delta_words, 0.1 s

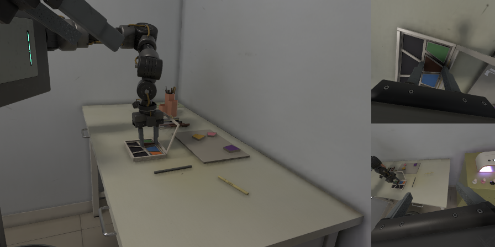R -123 4 363, 61 56 56, 67 1 -74, 110. L -120 392 988, 5 100 2, 90 -6 44, 46. Camera 420, 2 30 95, 100 -6 0

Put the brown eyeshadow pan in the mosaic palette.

R right 0 tipaway 0 L up 7 open 15
